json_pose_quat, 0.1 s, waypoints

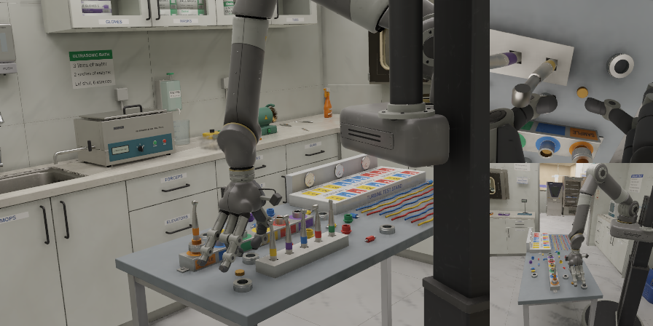R 368 310 873, 0 0 -100, -54 84 0, 39, tips 0 -33 158, 30 119 162, 0 30 160, -30 124 157. Base. Camera -856 693 1338, 94 -30 -19, -31 -95 -6
{"arm": {"position": [0.368, 0.310, 0.873], "rotation": [0.002, 0.282, -0.959, 0.002], "gripper": 0.039, "thumb": [0.000, -0.033, 0.158], "index": [0.030, 0.119, 0.162], "middle": [0.000, 0.030, 0.160], "ring": [-0.030, 0.124, 0.157]}, "base": [0.000, 0.000, 0.000]}

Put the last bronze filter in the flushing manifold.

{"arm": {"position": [0.362, 0.334, 0.859], "rotation": [0.003, 0.278, -0.961, 0.001], "index": [0.030, 0.123, 0.158], "middle": [0.000, 0.029, 0.160], "ring": [-0.030, 0.125, 0.156]}, "base": [0.000, 0.000, 0.001]}
